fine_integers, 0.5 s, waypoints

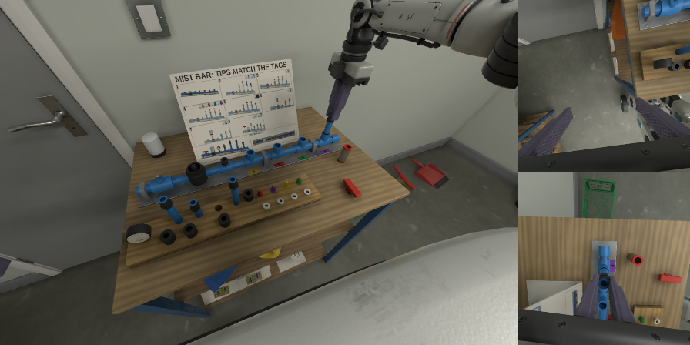R 576 -433 151, 0 0 -100, -100 7 0, 20. L 320 385 189, 0 0 -100, 0 -100 0, 128. Base. Head -18 49. Camera 144 -24 464, 63 -21 -75, -31 -95 0
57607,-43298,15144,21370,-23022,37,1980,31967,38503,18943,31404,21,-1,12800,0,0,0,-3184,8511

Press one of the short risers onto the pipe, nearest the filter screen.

57687,-43293,14157,21374,-23029,32,0,31992,38479,18936,31405,19,-1,12800,0,-2,0,-3181,8508
